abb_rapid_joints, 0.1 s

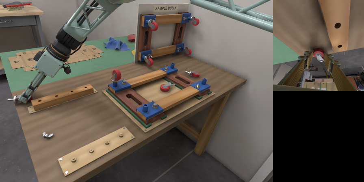R joints -10 75 51 53 43 -87, 1144 388 835, 25 59 -76, -88 47 7, 48. Torso joints 180. Base. Camera 358 417 1297, 64 -55 -54, -62 -78 7
MoveAbsJ [-10.3,75.0,50.9,52.6,42.9,-86.7], vmax, fine, tool0;
g_MoveTo 47.9;
Set_torso [180.0];
Set_base [0.0,0.0,0.0];

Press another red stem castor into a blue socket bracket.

MoveAbsJ [-10.3,73.3,51.6,51.8,43.5,-85.6], vmax, fine, tool0;
g_MoveTo 38.0;
